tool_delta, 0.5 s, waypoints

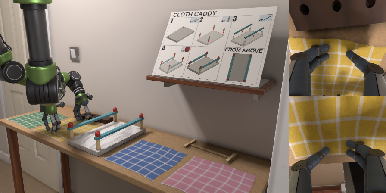R -475 473 1195, 0 100 0, 81 0 -59, 36, tips 0 -27 146, 12 26 147, -12 26 147. L -353 474 1352, 0 100 0, 80 0 -59, 36, tips 0 27 146, 12 -26 147, -12 -26 147. Base. Camera 501, 0 24 97, 100 -1 0

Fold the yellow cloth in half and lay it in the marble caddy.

R500501512500500500501t500501500i500500500m500500500 L500501512500500500499t500500500i500500500m500500500 B500500500
